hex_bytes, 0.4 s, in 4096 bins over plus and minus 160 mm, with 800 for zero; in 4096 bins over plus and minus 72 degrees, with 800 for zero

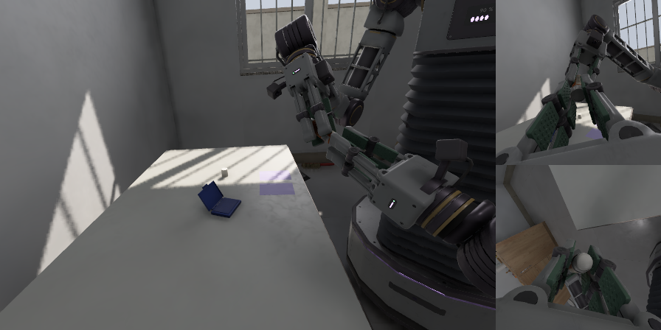R 128 116 420, 8 73 -68, 65 48 59, 21. L 158 133 373, -50 -30 81, 87 -19 46, 19. Camera 358, -2 39 92, 100 5 0

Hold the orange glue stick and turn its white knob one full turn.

800800800800800800E4E7F57FF7F97FF8043F6E5C
